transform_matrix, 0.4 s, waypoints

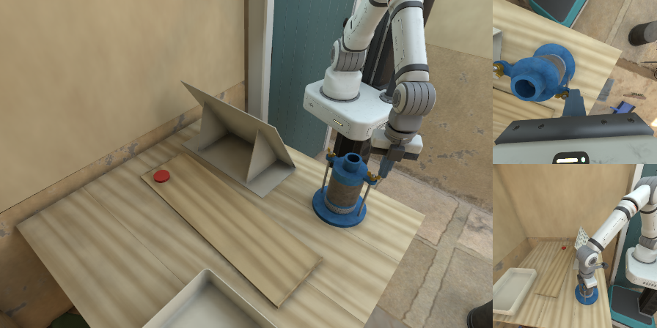R 384 455 199, 1 0 -100, -66 75 0, 0. Base. Camera 1021 757 778, -41 -62 -67, -84 55 0
matrix: -0.752 -0.660 0.006 0.384 -0.660 0.752 0.004 0.455 -0.007 -0.001 -1.000 0.199; gripper: 0.000
base: 0.000 0.000 0.000

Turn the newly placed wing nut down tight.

matrix: -0.539 -0.843 -0.001 0.424 -0.843 0.539 0.005 0.448 -0.003 0.003 -1.000 0.198
